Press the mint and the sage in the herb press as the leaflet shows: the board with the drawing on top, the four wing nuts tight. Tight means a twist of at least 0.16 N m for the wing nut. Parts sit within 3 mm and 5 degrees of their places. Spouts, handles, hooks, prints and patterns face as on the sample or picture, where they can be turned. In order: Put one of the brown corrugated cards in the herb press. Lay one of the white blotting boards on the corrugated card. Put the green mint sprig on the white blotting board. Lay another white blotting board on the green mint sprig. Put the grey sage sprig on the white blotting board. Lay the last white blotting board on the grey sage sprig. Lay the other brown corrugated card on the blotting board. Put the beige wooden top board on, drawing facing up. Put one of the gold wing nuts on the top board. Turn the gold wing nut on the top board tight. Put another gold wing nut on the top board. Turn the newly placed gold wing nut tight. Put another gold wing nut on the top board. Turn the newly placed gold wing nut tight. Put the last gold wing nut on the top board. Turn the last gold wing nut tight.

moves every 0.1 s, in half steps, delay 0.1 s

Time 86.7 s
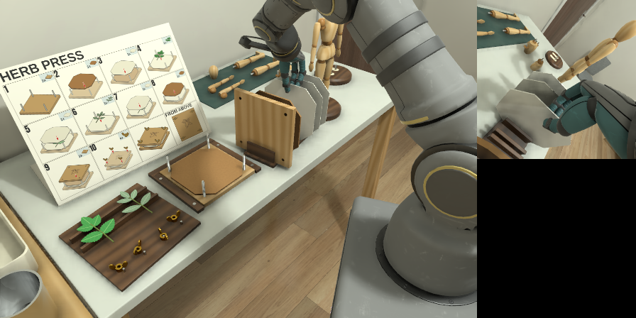C538 R534612461500600500562500578013t513526605i518552605m504552605e537530370

hold
Rt500505500i500495500m500495500
Rt500505500i500494500m500495500
Rt500505500i500494500m500495500
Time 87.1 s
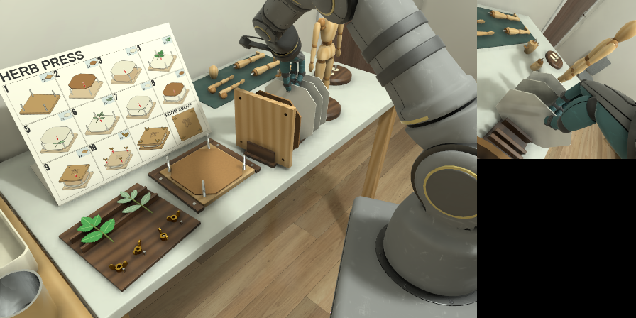C538 R534612461500600500562500578003t513531605i518547606m504547605e537530370

Rt500505500m500495500
Rt500506498i500496498m500499499
Rt501512494i499493496m500497497
Rt502517492i499490495m500496497
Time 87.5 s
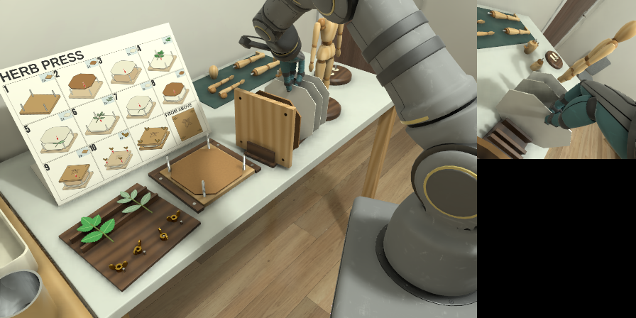C538 R534612461500600500562500578000t513533605i518544606m504544606e537530370

Rm500495497
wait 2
R500492500
R500484500
R500468502
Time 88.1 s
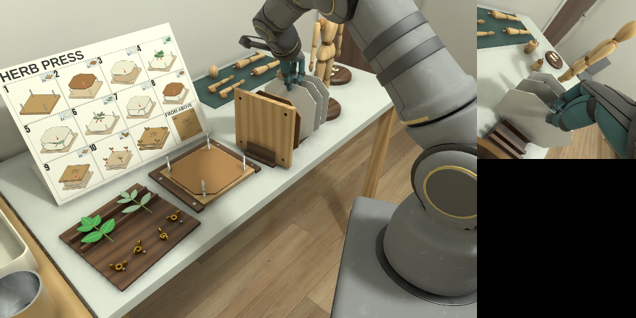C538 R534611461500600500562500578000t513535604i518544605m503544605e537530370

R500450502
R498426500500504500500
R498404498500508502500
R495380494502520504500
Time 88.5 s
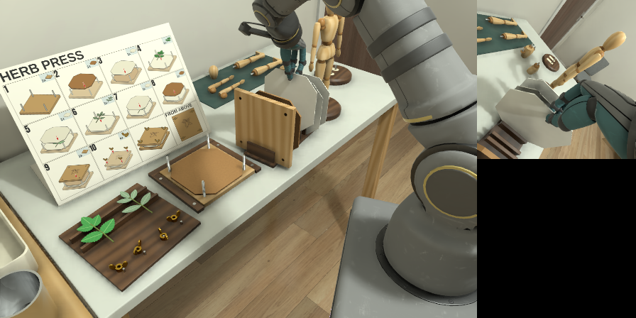C538 R534603461500600500563500578000t513535604i518544605m503544605e539528369

R491360489503530510500
R484350481503540516500
R476352470500546524500
R467374457498550530500
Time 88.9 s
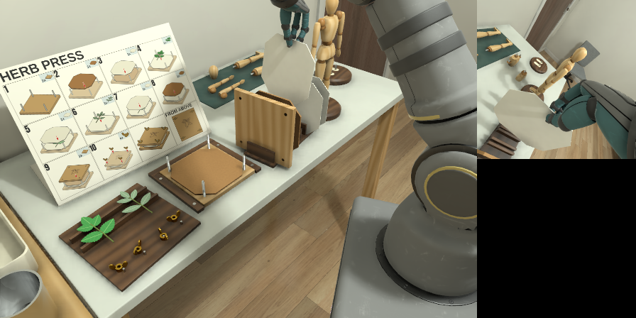C538 R533581459493600502575503566000t513535604i518544605m503544605e542523365

R460404447495554536500
R451446438493556542500
R444486429492560546500
R437528418492564551500
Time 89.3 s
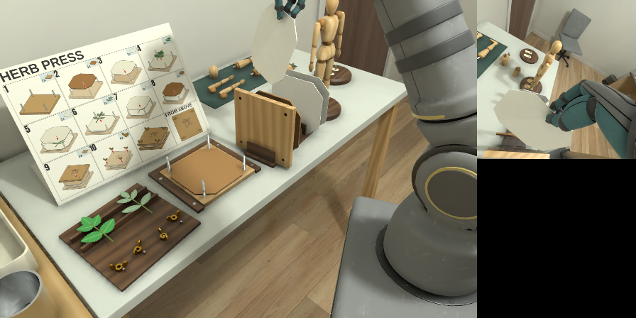C538 R525566451474596505589522541000t513535604i518544605m503544605e544521363

R431560408491568555500
R428588404493570558500
R428606404495568556500
R432618406498566554500
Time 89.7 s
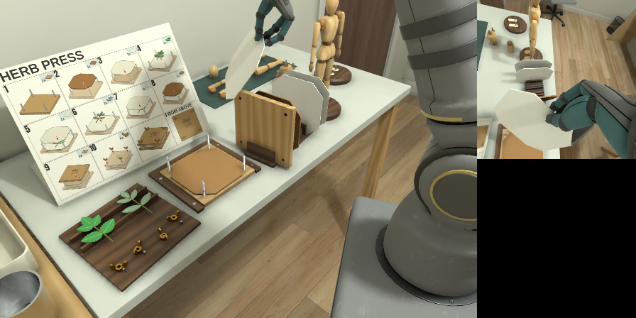C538 R513575437450585517586550506000t513535604i518544605m503544605e547516355

R435624408500566550500
R439626411500566550500
R441626415502564546500
R450616426502558542500
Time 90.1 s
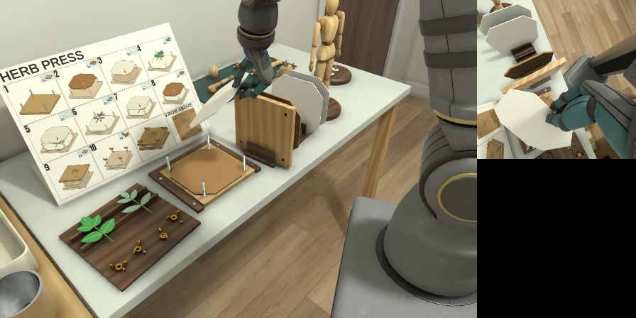C538 R502595423437568538565573477000t513535604i518544605m503544605e551513348

R459600438503550534500
R472574455502538524500
R482552472503528516500
R489528485
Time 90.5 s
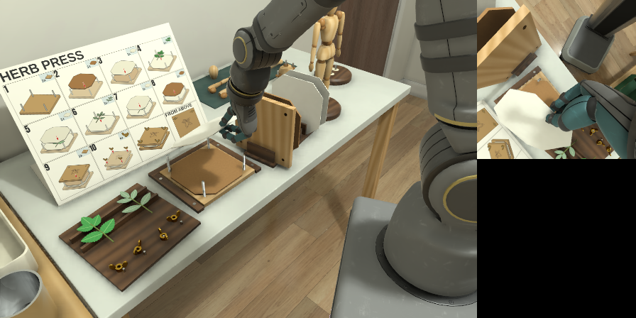C538 R495610413439555556542583464000t513535604i518544605m503544605e549513346

hold
hold
hold
hold
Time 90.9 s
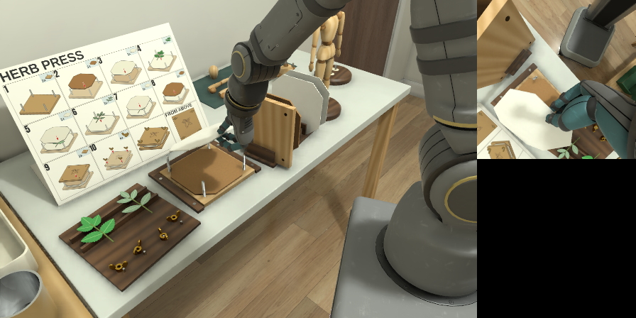C538 R495613412440553560538585463000t513535604i518544605m503544605e547514346

R500506502
R498514502
R496530504
R494544505500502502500
R491560507
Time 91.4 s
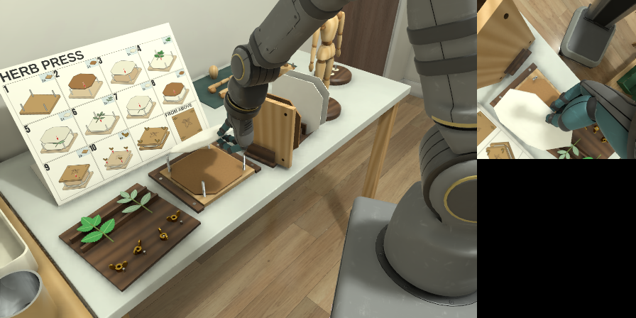C538 R494615412440553559538585463000t513535604i518544605m503544605e546514347

R491568509
R494568505
R498564502
R502556496
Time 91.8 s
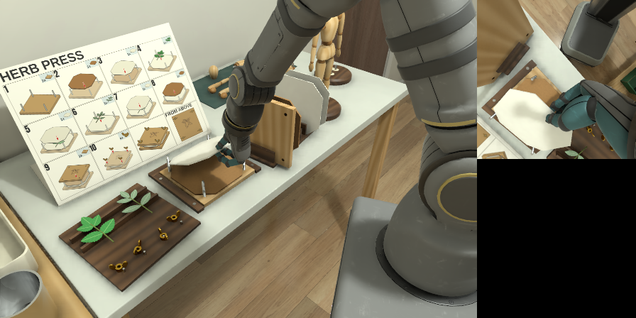C538 R493625413440553560537585462000t513535604i518544605m503544605e540519352

R504550494
R506544495t502515494i498489495m501494497
R506542495
R506538495
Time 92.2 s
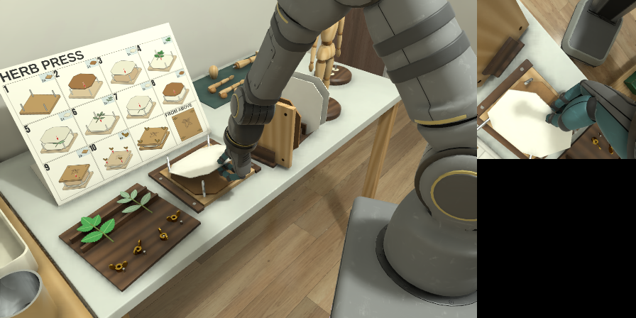C538 R493633413440553560537585463000t513535604i517544605m503544605e537522358

R504534494
R504528496
R502520498
hold
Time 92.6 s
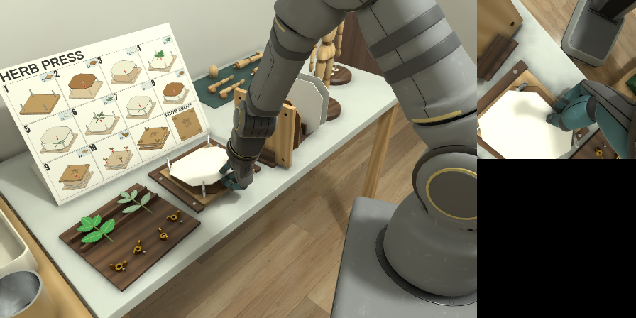C538 R494639412440553560537585463000t512535604i515544605m504544605e537525362

R500504500
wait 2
R500500500t501507498i501494498m500497499
Rt500501500i500499500m500499500
Rt500499500i500501500m500501500
Rt500499500i499501500m500502500
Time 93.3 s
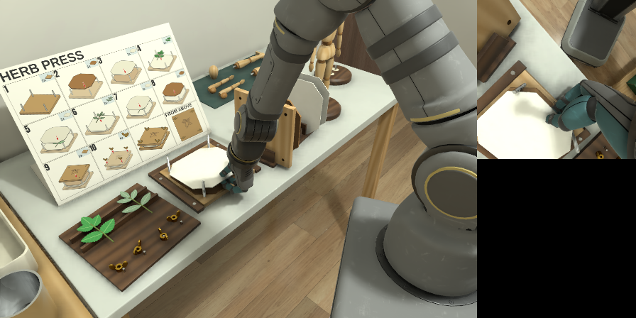C538 R495641412440553560537585462000t512534604i515546606m504546606e537525363

Rt500498499i499502499m500502499
Rt500497499i499502499m500503499
Rt501493500i501505500m500505500
Ri502505500
Rt501496501m499504501
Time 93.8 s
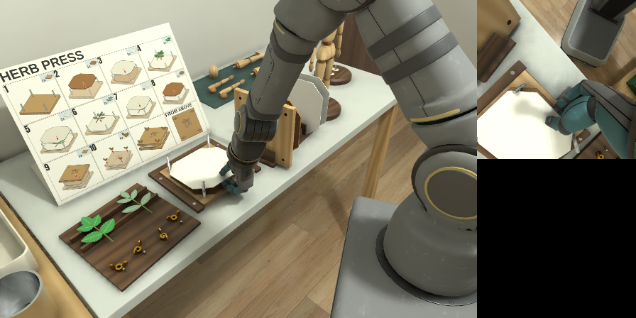C538 R495641412440553560537585462005t512530603i514548605m504548605e537525363

Rm499504501
Ri502501500m499505501
hold
R504500496m500505501
R513500487m500506501
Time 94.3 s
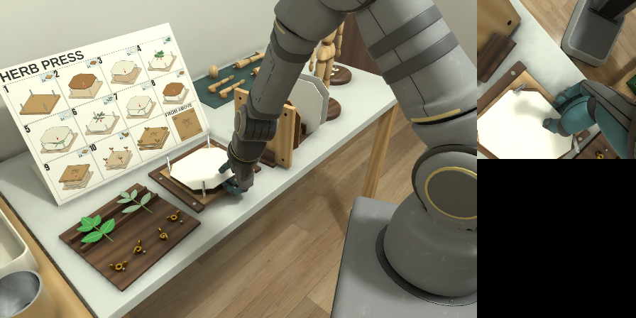C538 R495641412440553560537585462012t513526604i518552605m503550604e537525363

R518502481m500506502
R517502483500502500500
Rm500499500
R500504500m500497499
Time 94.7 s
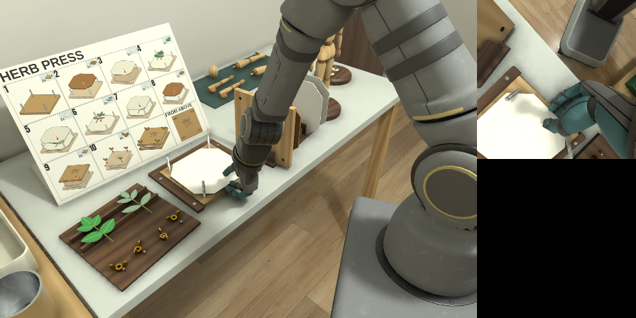C538 R497641409440553560537585462015t513526604i518552605m503556606e539524363

R494504505
R493504507m500498500
R500498500
R511486489m500499500
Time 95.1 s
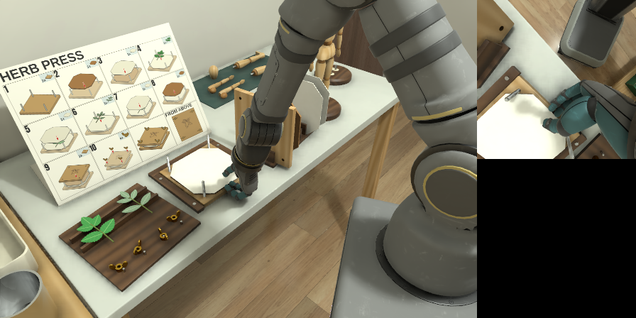C538 R497642410440553560537585462013t513526604i518552605m503553605e538525364

R518468481
R522448478
R520436480
R517434483
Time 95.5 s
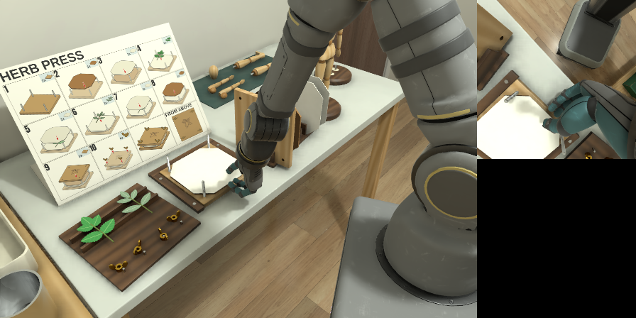C538 R499636407440553560537585462013t513526604i518552605m503552605e541521360

R511446489
R509460493
R504476496
hold
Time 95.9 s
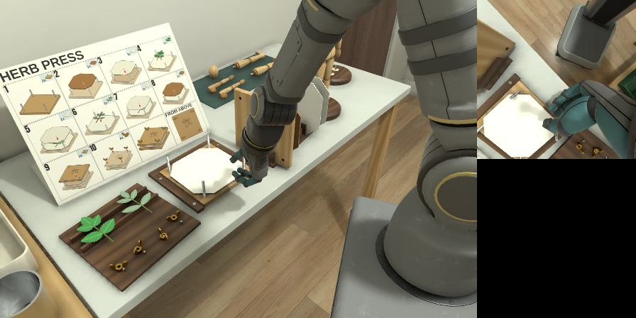C538 R502628405440553560537585462013t513526604i518552605m503552605e545516351

hold
hold
hold
R498500502500498500500
R493498507504492498500
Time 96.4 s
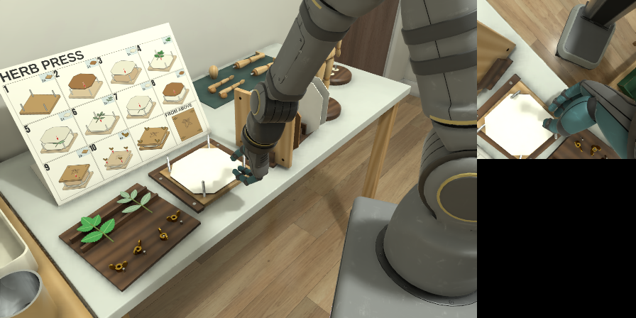C538 R502627405440553560537585462013t513526604i518552605m503552605e545515349

R485494517512482495500
R471488530523470492500
R454482542533454489500
R434474551545438488500
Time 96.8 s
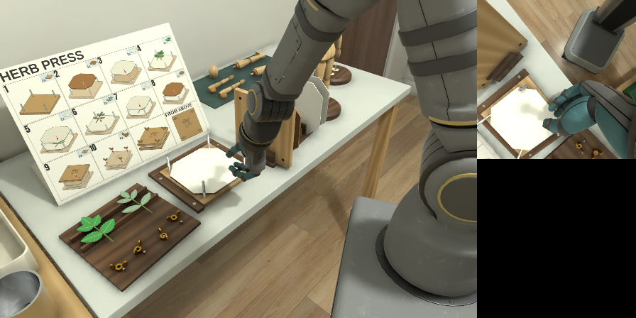C538 R499625407435550557543586473013t513526604i518552605m503552605e544516349

R413468557555424485500
R391460555568410482500
R370454545576396480500e461526513
R349450530584384479500
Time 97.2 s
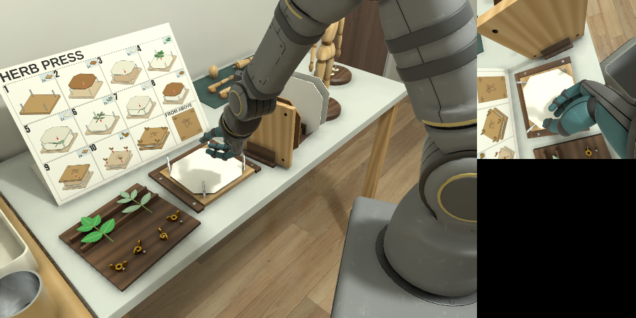C538 R484620416418541540552583521013t513526604i518552605m503552605e540518351

R331448504590372479500
R322452473596364480500e451538514
R322460441602356482500e449542512
R331474408604350485500e447548510
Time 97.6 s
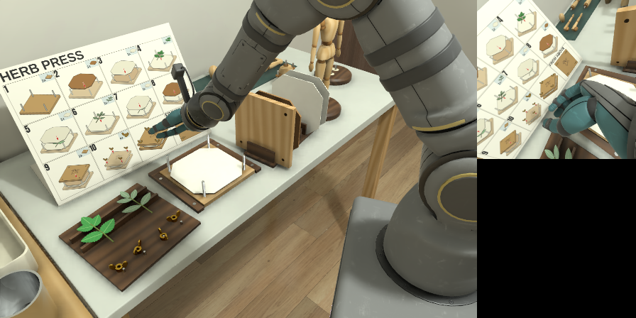C538 R457612415410543497521549585013t513526604i518552605m503552605e533523354

R350492379603346489500e449552510
R375510359601344490500
R408524354599346492500
R441534363597350494500
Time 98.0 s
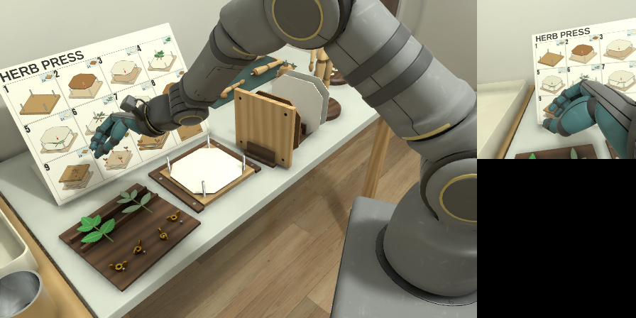C538 R433611395435564458444497583013t513526604i518552605m503552605e525531355

R470540379591356496500e465550507
R493546397585362497500e469548507
R511550419577372496500e473544508
R525552440571382494500e476540504
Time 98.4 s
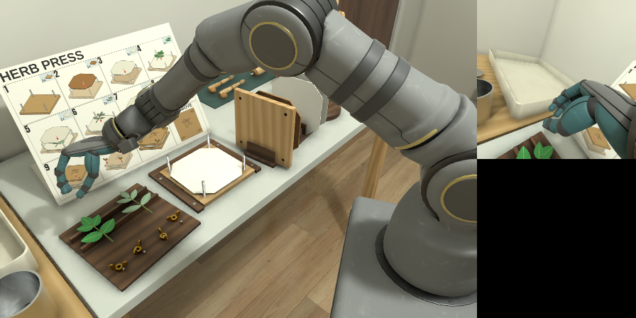C538 R429619375473588460404474509013t513526604i518552605m503552605e518539356

R534550459563394493500e478538502
R536546477553406492500e482536500
R535540489545420492500e486530501
R530532499537436491500e488526501
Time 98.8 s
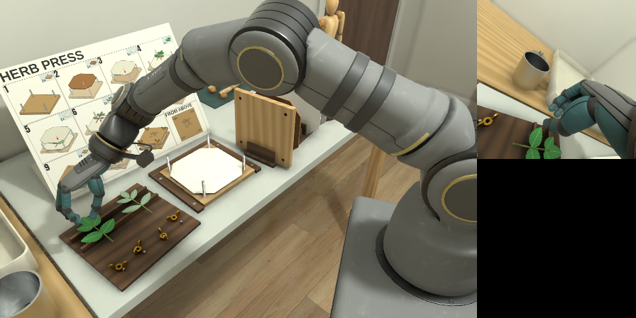C538 R435627369493598484417485446013t513526604i518552605m503552605e515545356

R526522502529450492500e492518499
R518516505521464494500
R512508505
hold
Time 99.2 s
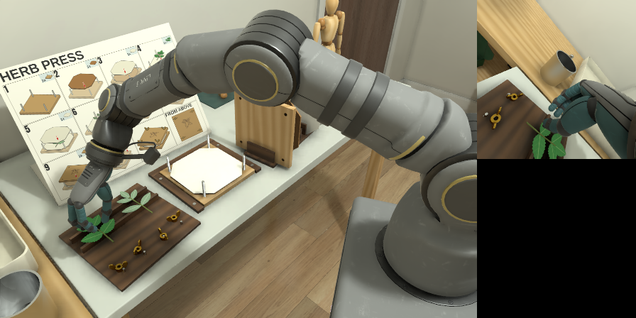C538 R439631370500600499435499424013t513526604i518552605m503552605e513549356

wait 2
R500500500500500500500
hold
R502504502
R504514504
R508528505
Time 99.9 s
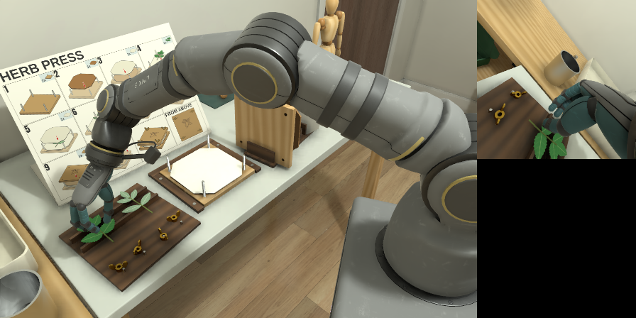C538 R439632370500600500437500422013t513526604i518552605m503552605e513550356

R508540505
R506546504
R504544504
R502536504
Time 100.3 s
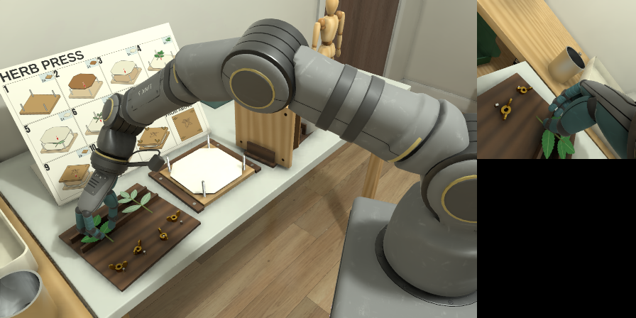C538 R440637371500600500437500422013t513526604i518552605m503552605e512552357

R502526502
R500516500
R500508500
hold
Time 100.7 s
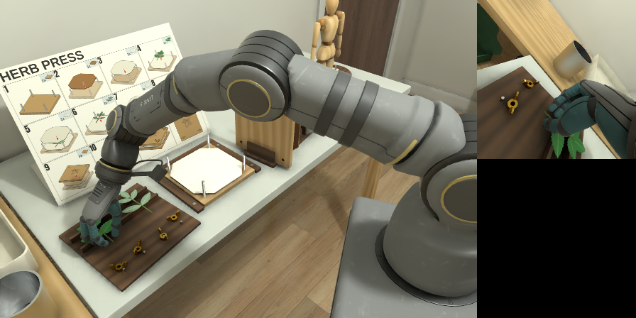C538 R440642371500600500437500422013t513526604i518552605m503552605e511555358

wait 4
R502498502
hold
hold
hold
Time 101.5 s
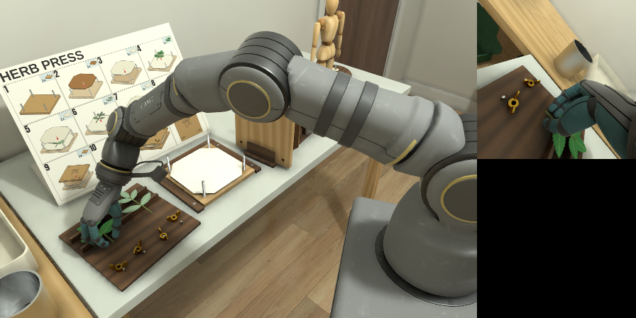C538 R440643371500600500437500422013t513526604i518552605m503552605e511556358

hold
Rt500505500i500496500m500495500
hold
Rt500505500m500495500
Rt500505500i500496500m500494500
Rt500505500i500496500m500495500
